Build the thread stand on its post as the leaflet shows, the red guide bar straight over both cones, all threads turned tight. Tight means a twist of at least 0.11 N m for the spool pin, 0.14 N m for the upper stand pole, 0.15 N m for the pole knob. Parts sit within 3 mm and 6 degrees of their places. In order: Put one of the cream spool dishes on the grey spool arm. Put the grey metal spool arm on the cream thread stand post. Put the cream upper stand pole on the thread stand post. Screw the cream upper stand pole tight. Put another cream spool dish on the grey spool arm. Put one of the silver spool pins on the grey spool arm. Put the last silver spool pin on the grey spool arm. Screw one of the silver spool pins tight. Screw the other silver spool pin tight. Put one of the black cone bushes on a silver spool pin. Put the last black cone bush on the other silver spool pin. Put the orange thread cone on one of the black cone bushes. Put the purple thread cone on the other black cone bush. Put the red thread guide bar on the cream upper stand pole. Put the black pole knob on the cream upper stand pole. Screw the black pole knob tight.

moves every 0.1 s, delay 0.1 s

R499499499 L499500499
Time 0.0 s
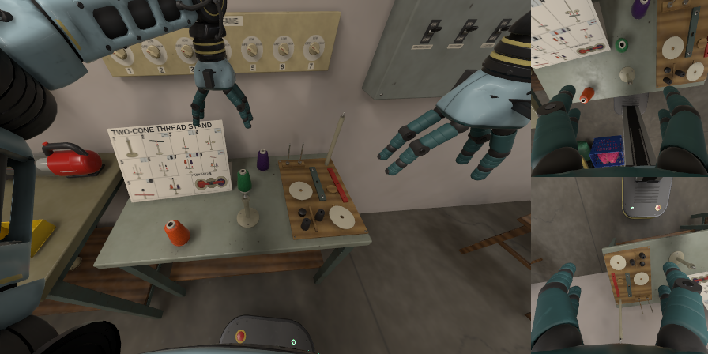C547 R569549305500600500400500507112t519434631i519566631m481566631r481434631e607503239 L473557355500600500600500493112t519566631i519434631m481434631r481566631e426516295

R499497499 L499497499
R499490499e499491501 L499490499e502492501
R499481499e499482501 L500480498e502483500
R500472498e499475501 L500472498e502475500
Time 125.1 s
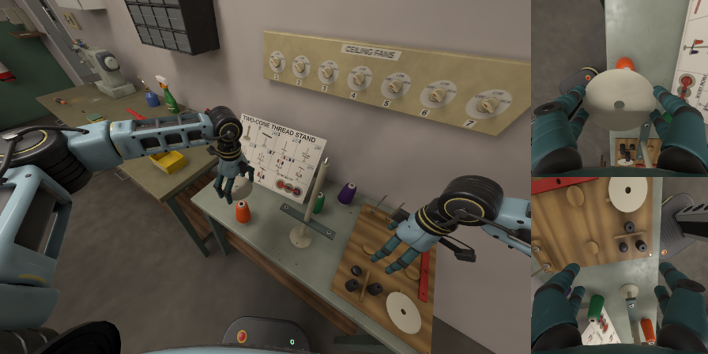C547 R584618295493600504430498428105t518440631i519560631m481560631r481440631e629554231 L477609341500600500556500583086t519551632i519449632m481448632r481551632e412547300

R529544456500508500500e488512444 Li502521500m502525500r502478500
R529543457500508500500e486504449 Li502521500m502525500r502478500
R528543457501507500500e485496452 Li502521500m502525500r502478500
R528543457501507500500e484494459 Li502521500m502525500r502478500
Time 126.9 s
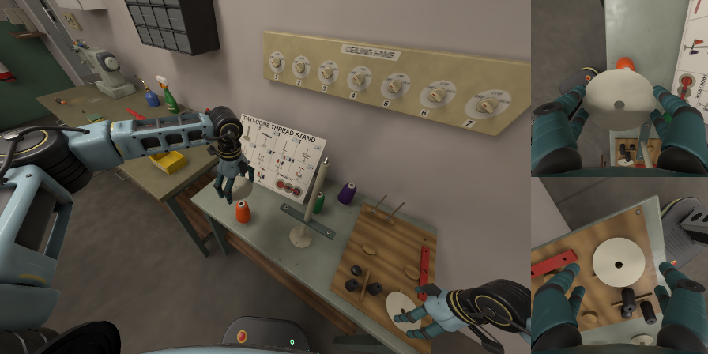C547 R604651267493600506419498442105t518440631i519560631m481560631r481440631e622555201 L477609341500600500556500583086t519551632i519449632m481448632r481551632e412547300

Li502521500m502525500r502478500
Li502521500m502525500r502478500
Li502521500m502525500r502478500
R499499500501493501500 Li502521500m502525500r502478500
R499499500505475502500e503491505 Li502521500m502525500r502478500
R499499501507464503500 Li502521500m502525500r502478500
R499500500506471502500 Li502521500m502525500r502478500
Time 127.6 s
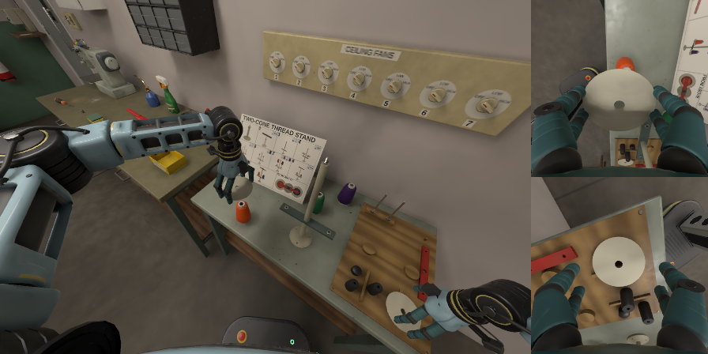C547 R604651268491599507424498435105t518440631i519560631m481560631r481440631e622554201 L477609341500600500556500583086t519551632i519449632m481448632r481551632e412547300

Li502521500m502525500r502478500
Li502521500m502525500r502478500
Li502521500m502525500r502478500
R500499499500500500500 Li502521500m502525500r502478500
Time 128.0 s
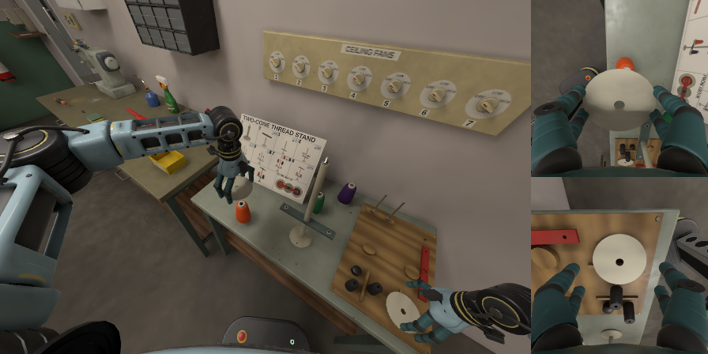C547 R604651268487599509443500418105t518440631i519560631m481560631r481440631e622551202 L477609341500600500556500583086t519551632i519449632m481448632r481551632e412547300

Li502521500m502525500r502478500
Li502521500m502525500r502478500
Li502521500m502525500r502478500
R499505499 Li502521500m502525500r502478500
R499513499 Li502521500m502525500r502478500
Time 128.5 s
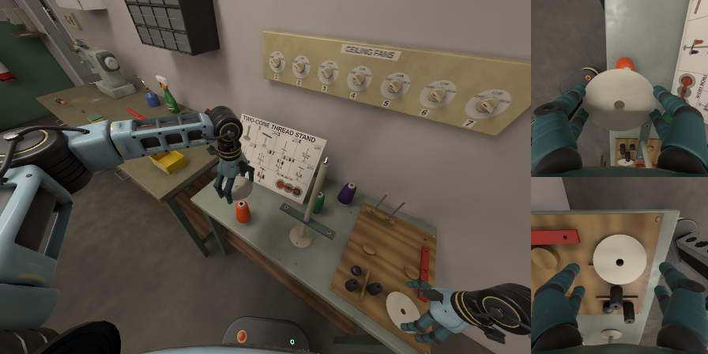C547 R604651268487599509444500417105t518440631i519560631m481560631r481440631e622551202 L477609341500600500556500583086t519551632i519449632m481448632r481551632e412547300

R499523499 Li502521500m502525500r502478500
R500528499 Li502521500m502525500r502478500
R500528499e511502528 Li502521500m502525500r502478500
R500523499e508502526 Li502521500m502525500r502478500
